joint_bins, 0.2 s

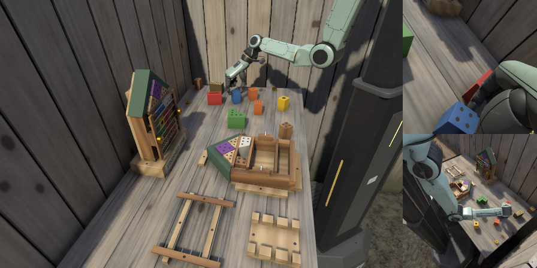R joints -17 4 91 32 -77 -63, 482 240 65, 0 0 -100, 23 97 0, 25, tips 20 25 149, 20 86 150, 8 53 90, -13 48 79. Torso joints 831. Base. Camera -517 806 637, 76 -26 -59, -39 -92 -10

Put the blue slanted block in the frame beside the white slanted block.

128 128 128 128 128 128 41 128 129 128 129 125 128 128 128 128 128 128 128 128 128 128 128
